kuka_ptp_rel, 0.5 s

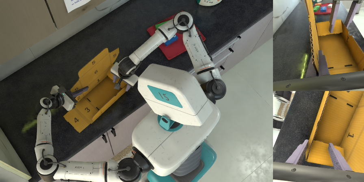R joints 109 24 -111 112 -88 69 -16, 426 -58 54, 17 3 -98, 96 21 17, 66. L joints 87 46 -102 81 -33 53 -81, 531 90 75, 1 -82 -57, -100 -2 0, 3. Torso joints 316. Base. Camera -130 371 1619, 28 -27 -92, -70 -71 0

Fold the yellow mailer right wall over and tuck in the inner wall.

R: PTP_REL {A1 -3.08, A2 1.00, A3 -1.52, A4 -7.20, A5 7.37, A6 2.18, A7 -10.80}
R: GRIP(65.7)
L: PTP_REL {A1 -0.05, A2 -0.07, A3 -0.01, A4 -0.06, A5 -0.01, A6 -0.03, A7 -0.01}
L: GRIP(0.0)
